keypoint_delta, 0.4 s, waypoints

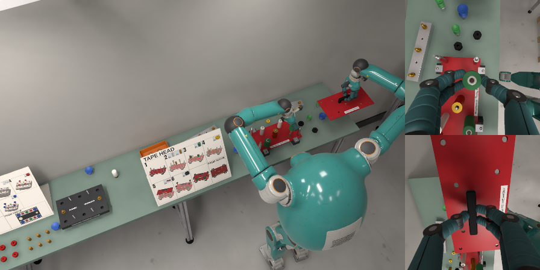R 725 1575 1273, 0 100 0, 38 1 -93, 9, tips 0 -13 144, 12 12 146, -12 13 146. L 426 1630 1133, 36 92 17, 39 1 -92, 25, tips 0 22 146, 12 -20 146, -12 -21 146. Base. Camera 2639, -3 83 55, 100 4 0

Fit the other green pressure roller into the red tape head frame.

R500499500503499492496499508t500538474i500466479m500468481 L497522498495500514507500487t500485495i500512495m500512496 B500500500
